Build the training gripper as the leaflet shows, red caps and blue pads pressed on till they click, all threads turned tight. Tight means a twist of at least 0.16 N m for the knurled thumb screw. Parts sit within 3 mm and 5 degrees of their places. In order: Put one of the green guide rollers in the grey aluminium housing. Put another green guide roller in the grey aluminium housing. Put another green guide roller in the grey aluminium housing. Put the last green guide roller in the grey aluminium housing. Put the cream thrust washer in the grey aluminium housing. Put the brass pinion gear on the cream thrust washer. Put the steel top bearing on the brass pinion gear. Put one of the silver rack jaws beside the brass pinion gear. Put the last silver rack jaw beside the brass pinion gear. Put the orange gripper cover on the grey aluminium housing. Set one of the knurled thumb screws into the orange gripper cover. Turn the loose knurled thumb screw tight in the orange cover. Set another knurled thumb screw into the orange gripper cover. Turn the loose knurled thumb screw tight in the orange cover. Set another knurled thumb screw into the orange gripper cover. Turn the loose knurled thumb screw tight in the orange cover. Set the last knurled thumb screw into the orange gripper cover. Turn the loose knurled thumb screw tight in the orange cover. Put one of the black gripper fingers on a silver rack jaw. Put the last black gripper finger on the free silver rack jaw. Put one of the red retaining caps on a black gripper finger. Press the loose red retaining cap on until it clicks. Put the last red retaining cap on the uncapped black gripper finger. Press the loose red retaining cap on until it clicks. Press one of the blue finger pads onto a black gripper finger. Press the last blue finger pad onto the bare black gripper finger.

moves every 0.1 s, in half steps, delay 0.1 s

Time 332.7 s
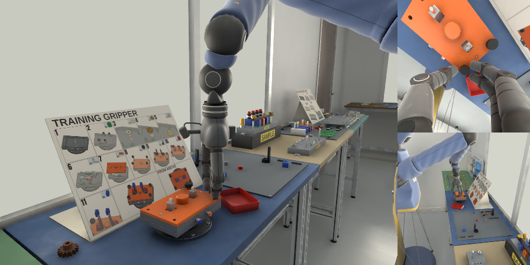C511 R510565411499600503474496597026t500475677i515523678m485523678e558416484

R503502500502402501500
R502502497502408501500t500504500i500497501m500498501
R501502498500440500500t500506500i500496501m500496501
R500500500500476500500i500495500
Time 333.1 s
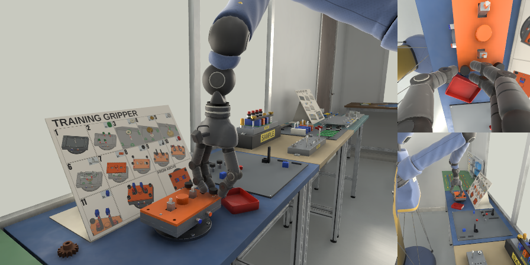C511 R511566411497600502419496558023t500477677i515522678m485523678e559413482

R501498498500496500500t500506500i500494500m500494500
Rt500503500i500494500m500494500
Rt500500499i500499500m500494500
Rm500494499
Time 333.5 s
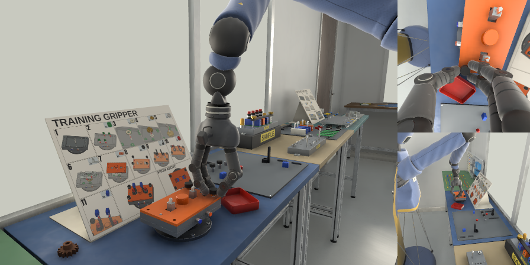C511 R511566411497600502416496555014t500481677i515518679m485517679e559413482

R500498497t500504499i500496498m500498499
Rt500510497i500491497m500495497
Rt500513496i500489497m500493497
R501498496500504500500i500490497
R498498496500536500500
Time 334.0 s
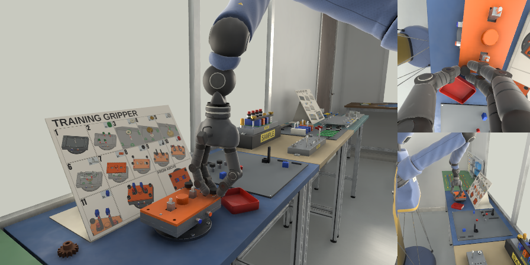C511 R511566411497600502417496555011t500483677i515517679m485515678e559413482

R498498496500574500500i500490496m500493497e492516507
R498498496500594500500t500512495i500489496m500492497
R496498495500598500500t500514494i500488495m500491496
R497498498500598500500t500515494i500487495m500490496e493526512
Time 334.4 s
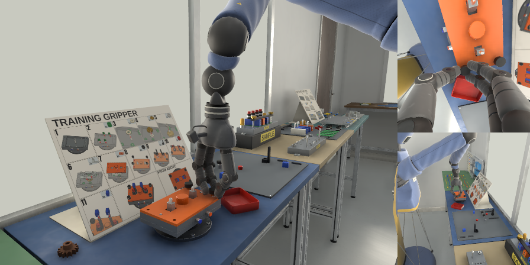C511 R511566411498600503458496590010t500483677i515516679m485514678e557417484

R497498498500598500500
R496498499500598500500
R497498500500598500500e497526518
R497498500500602500500
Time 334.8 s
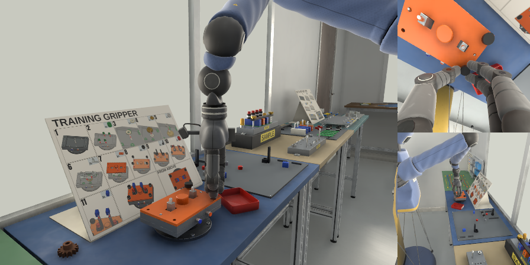C511 R510566411501600503529497596010t500483677i515516678m485514677e556422487

R497498500500602500500
R499498502500602500500e502530524
R499498502500600500500
R499498502500596500500
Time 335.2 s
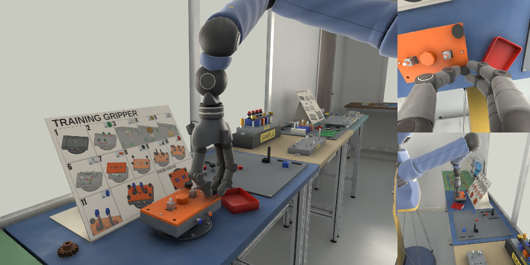C511 R509566411503600502587497549010t500483677i515516678m485514677e556429492

R500496503500596500500e505532526
R500496503500598500500
R502498504500598500500e507526523
R503498502500598500500
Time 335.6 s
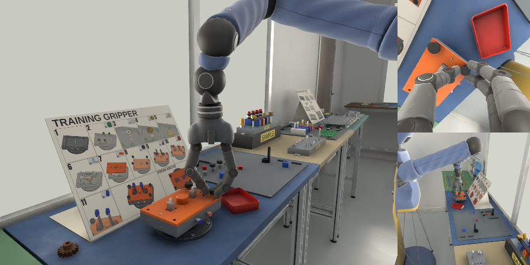C511 R509567411503600499598497478010t500483677i515516678m485514677e557435497

R503498502500596500500
R504498501498596499500e508526522
R504498501498596499500
R506496499500596500500
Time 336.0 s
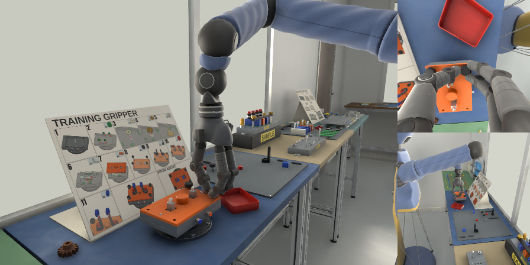C511 R509567412501600497558497419010t500483677i515516678m485514678e559440502

R506496499500596500500
R506498499500594500500e505522514
R507498498498594499500
R505496496498592499500e503518510
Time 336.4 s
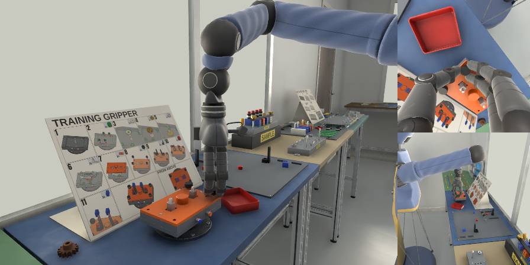C511 R510567412499600497491497400010t500483677i515516678m485514678e560446505

R505496496500594500500
R505498494500592500500
R504498495500592500500e498516503
R504498495498594499500
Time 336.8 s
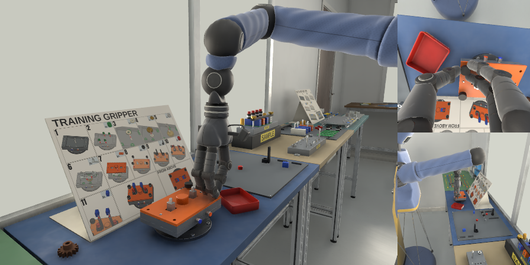C511 R510567412497600498429496430010t500483677i515517678m485514678e559449506

R502498494500592500500
R502496494500588500500e494512498
R502498494500556500500
R501498496500522500500
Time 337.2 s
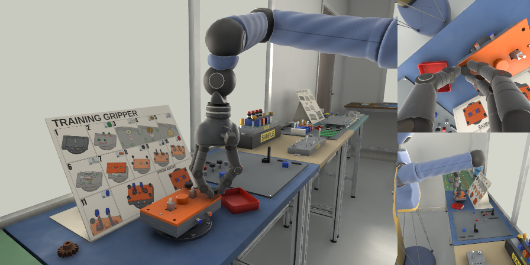C511 R511567412496600500401496488010t500483677i515517679m485514678e558451505

Rt500513495i500488496m500492497
Rt500511496i500490497m500494498
Rt500509496i500492497m500495498
Rt500503499i500497499m500498499
Rt500499500i500501500m500501500
Rt500498500i500502500m500502500
Rt500497500i500503500m500503500
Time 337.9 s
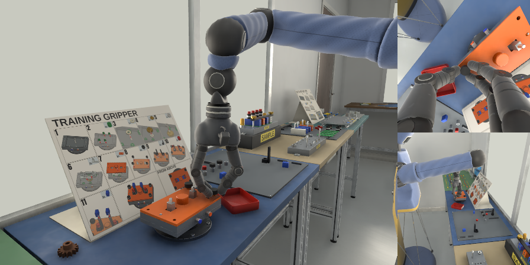C511 R511567412496600500400496492014t500481677i515518679m485516678e558451505

Rt500496500i500504500m500504500
Rt500494500i500506500m500507500
Rt500496500i500504499
Ri500502499m500504500
hold
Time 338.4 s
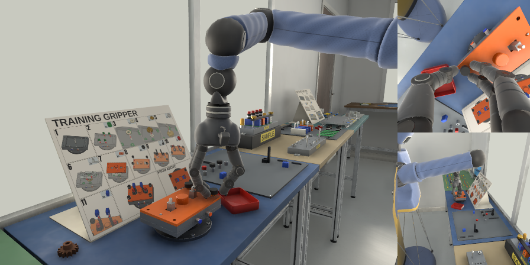C511 R511567412496600500400496492025t500476677i515523678m485522678e558451505

R501498498500496500500
R501496498500466500500
R500492500500428500500
R497492500502410501500e511484506
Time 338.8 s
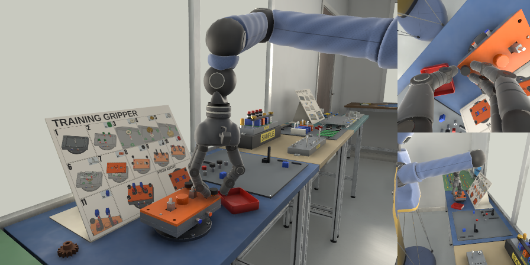C511 R511566412496600499403496475025t500476677i515523678m485523678e559451506

R498494499502406501500e509480502
R498496499501408498500
R498496499501408498500
R497498498500408500500e504486498
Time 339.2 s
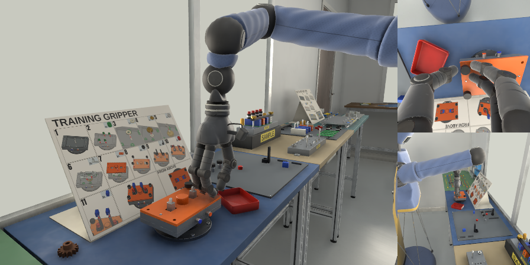C511 R511565412498600497442497418025t500476677i515523678m485523678e560447505

R497498498500406500500
R497498498502406501500
R497498498502406501500e499480492
R500498497500404500500
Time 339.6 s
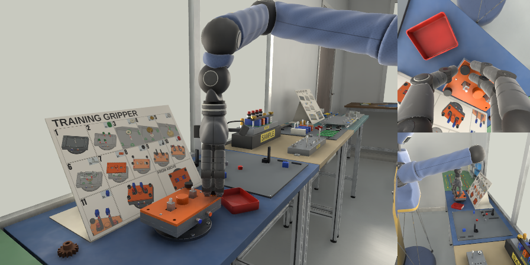C511 R510566412500600497509497400025t500476677i515523678m485523678e559442503

R498496496500404500500
R498498496502402501500e495476481
R498498496502404501500
R499498494503402500500
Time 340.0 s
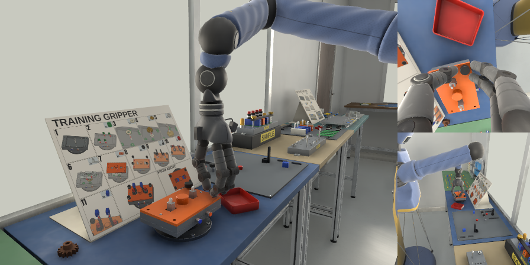C511 R510566412502600498573497431025t500476677i515523678m485523678e558437500

R499498494501404498500e493474479
R499498494500404500500
R499496494502402501500
R501498496502402501500e497472478
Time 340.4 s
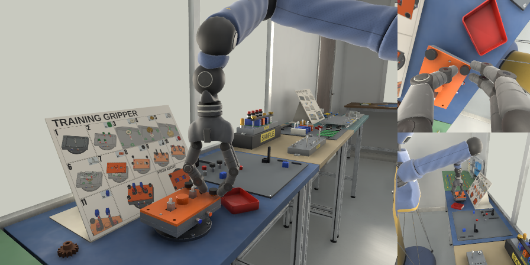C511 R509566412503600500600497498025t500476677i515523678m485523678e557431494

R502498494500404500500
R502496494500402500500
R502498494500400500500e499474482
R502498497502398501500
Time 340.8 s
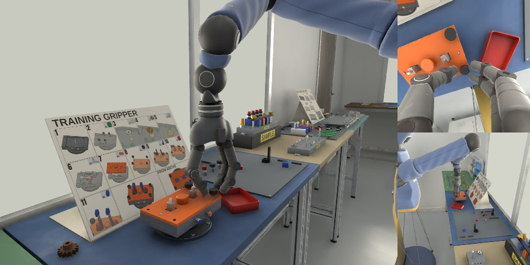C511 R509566411502600502576497565025t500476677i515523678m485523678e556425490

R504498495502398501500
R505498496500400500500e505476486
R502498497500402500500
R502498497500404500500
